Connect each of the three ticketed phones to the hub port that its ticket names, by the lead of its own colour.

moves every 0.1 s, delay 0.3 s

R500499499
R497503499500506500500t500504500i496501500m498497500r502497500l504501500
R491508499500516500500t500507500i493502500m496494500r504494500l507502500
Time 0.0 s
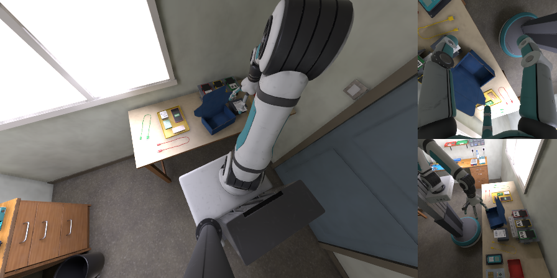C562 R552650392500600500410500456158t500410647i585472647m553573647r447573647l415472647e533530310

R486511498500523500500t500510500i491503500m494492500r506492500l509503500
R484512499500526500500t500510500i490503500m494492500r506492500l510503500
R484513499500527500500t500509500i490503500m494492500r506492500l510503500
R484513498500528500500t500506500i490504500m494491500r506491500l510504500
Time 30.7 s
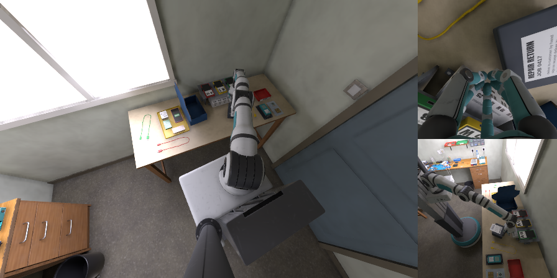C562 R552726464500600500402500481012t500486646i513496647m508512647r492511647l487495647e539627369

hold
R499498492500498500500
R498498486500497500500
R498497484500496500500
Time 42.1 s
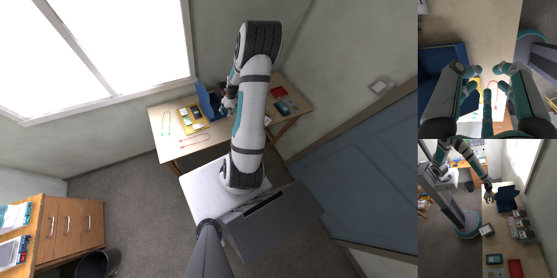C562 R533693406500600500444500417044t500470646i529491646m518524647r483524647l472491646e530550343

R480458496501495499500
R471453495501493499500
R463452495501493499500
R458456495501493500500
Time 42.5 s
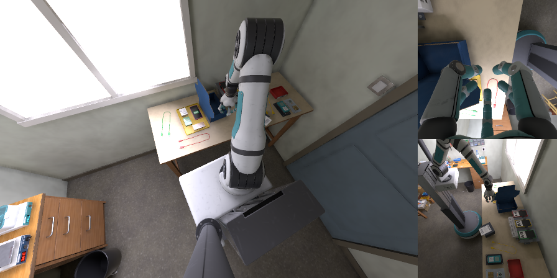C562 R529685406500600501447501415044t500470646i529491646m518524647r483524647l472491646e527544336

R452464494501492500500
R447476494501492500500
R446497494501493500500
R447516494501493500500
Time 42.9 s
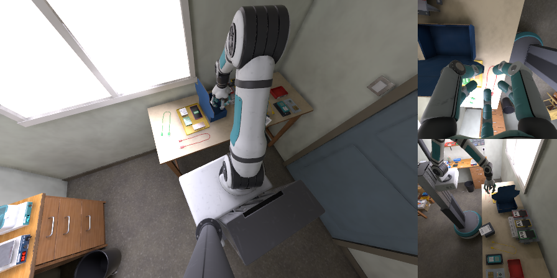C562 R513666405502600503456503410044t500470646i529491646m518524647r483524647l472491646e521536325

R449529494501492500500
R450533494502492500500
R451535494502493500500
R451535493502493501500
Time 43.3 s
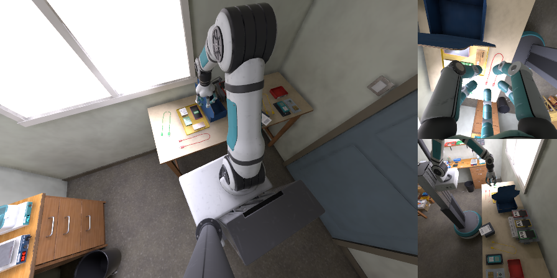C562 R489667402502600505467505406044t500470646i529491646m518524647r483524647l472491646e511539327

R452535494502493501500
R452534494502492501500
R452534494502492500500
R452534494502493500500
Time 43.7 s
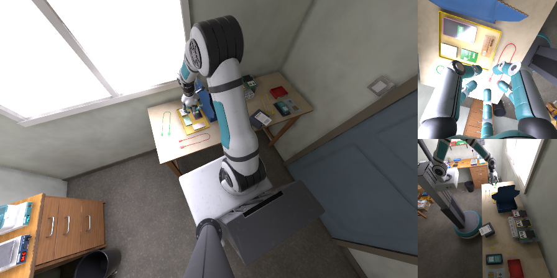C562 R468682400502600507478508403044t500470646i529491646m518524647r483524647l472491646e499548334

R451535494502493501500
R452535494502492501500
R452534494502492501500
R452534495501493501500
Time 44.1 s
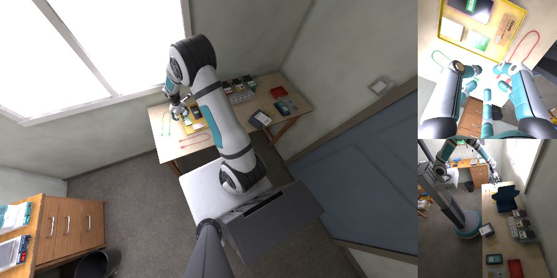C562 R446698398502599510488510401044t500470646i529491646m518524647r483524647l472491646e484560338

R454533495501493501500
R457532495502493501500
R466527496502495501500
R477523497501497501500
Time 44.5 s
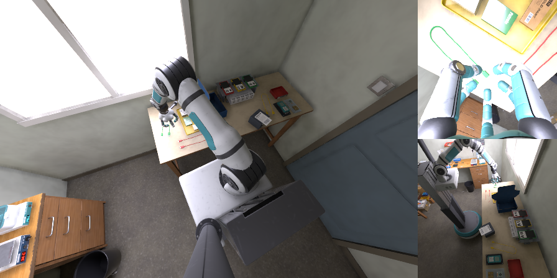C562 R425713396501599512500512401044t500470646i529491646m518524647r483524647l472491646e471577339

R488521498501498501500
R496520499
R500512499
hold
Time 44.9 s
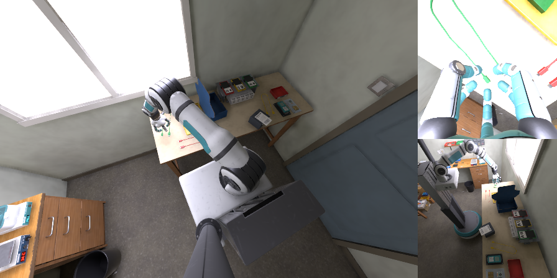C562 R411725394500599513506513401044t500470646i529491646m518524647r483524647l472491646e464590339

hold
R501498500
hold
hold
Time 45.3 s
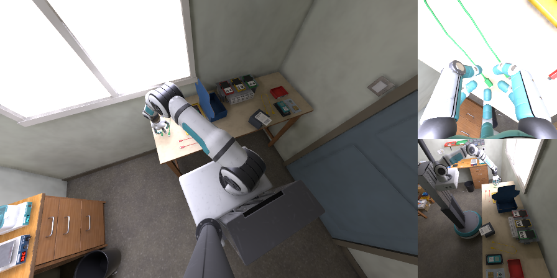C562 R410730394499599514507514401044t500470646i529491646m518524647r483524647l472491646e464593339

hold
hold
hold
R502499500
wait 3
R495505499
